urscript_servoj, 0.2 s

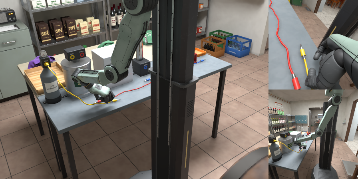R joints 78 19 58 -28 -105 158, 43 -433 33, -20 -16 -97, -63 78 0, 16, tips 22 32 129, 23 81 130, 8 52 89, -13 48 80. Torso joints 822. Base. Camera 769 835 947, -52 -69 -50, -78 62 -4
servoj([1.3644, 0.3319, 1.0047, -0.4936, -1.8290, 2.7518])
rq_move(220)
set_thumb([0.022, 0.032, 0.129])
set_index([0.023, 0.081, 0.130])
set_middle([0.008, 0.052, 0.089])
set_ring([-0.013, 0.048, 0.080])
set_torso([0.822])
set_base([0.000, 0.000, 0.0000])

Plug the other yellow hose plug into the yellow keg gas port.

servoj([1.4483, 0.3606, 0.9425, -0.4740, -1.7990, 2.7900])
rq_move(218)
set_thumb([0.022, 0.031, 0.129])
set_index([0.023, 0.082, 0.130])
set_base([0.000, 0.000, -0.0001])
